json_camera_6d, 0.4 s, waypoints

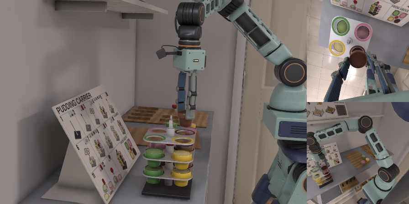R 96 23 1069, -4 98 20, -35 -20 91, 53. Base. Camera 474, 3 -98 -20
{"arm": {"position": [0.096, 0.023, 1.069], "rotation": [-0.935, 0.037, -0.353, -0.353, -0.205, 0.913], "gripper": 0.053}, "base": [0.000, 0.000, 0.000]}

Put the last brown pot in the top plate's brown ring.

{"arm": {"position": [0.096, 0.028, 1.069], "rotation": [-0.935, 0.034, -0.353, -0.352, -0.201, 0.914], "gripper": 0.043}, "base": [0.000, 0.000, 0.000]}
